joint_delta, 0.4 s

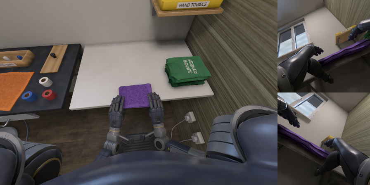R joints -52 -33 -2 90 -135 -73 140, 345 -100 802, 96 12 -25, 25 0 97, 96, tips 15 -12 123, 21 106 124, 4 106 125, -13 107 122, -28 103 103. L joints -13 -35 -13 89 4 59 -7, 343 57 803, 92 -31 -24, -25 1 -97, 96, tips 15 12 123, 21 -106 124, 4 -106 125, -12 -106 121, -28 -104 102. Torso joints 510. Base. Head -6 60. Camera 97 -7 1355, 50 -5 -87, -11 -99 0

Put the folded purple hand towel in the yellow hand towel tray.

R490528501432456411528500t500500500i500499501m500500500r500500500l499501499 L500528498433487605493500t500500500i500500500r500500500l500501500 B500500500
